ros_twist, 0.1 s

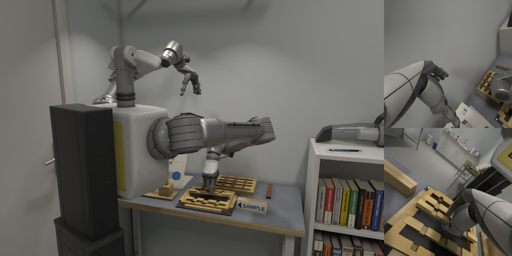R 477 -56 49, -3 -1 -100, -93 -37 3, 0, tips 17 39 134, 17 63 135, 7 49 68, -11 47 60. L 571 154 501, 0 0 -100, -100 0 0, 104, tips 9 10 133, 25 -112 135, 6 -113 135, -11 -113 131. Base. Camera -499 -770 602, 74 64 -20, 65 -76 -1

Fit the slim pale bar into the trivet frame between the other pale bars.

right_twist: {linear: {x: -0.005, y: 0.006, z: -0.020}, angular: {x: 0.00, y: 0.00, z: 0.00}}
right_gripper: {position: 0.000}
right_thumb: {thumb_x: 0.000, thumb_y: 0.000, thumb_z: 0.000}
right_index: {index_x: 0.000, index_y: 0.000, index_z: 0.000}
right_middle: {middle_x: 0.000, middle_y: 0.000, middle_z: 0.000}
right_ring: {ring_x: 0.000, ring_y: 0.000, ring_z: 0.000}
left_twist: {linear: {x: 0.000, y: 0.000, z: 0.000}, angular: {x: 0.00, y: 0.00, z: 0.00}}
left_gripper: {position: 0.104}
left_thumb: {thumb_x: 0.000, thumb_y: 0.000, thumb_z: 0.000}
left_index: {index_x: 0.000, index_y: 0.000, index_z: 0.000}
left_middle: {middle_x: 0.000, middle_y: 0.000, middle_z: 0.000}
left_ring: {ring_x: 0.000, ring_y: 0.000, ring_z: 0.000}
cmd_vel: {linear: {x: 0.000, y: 0.000}, angular: {z: 0.00}}
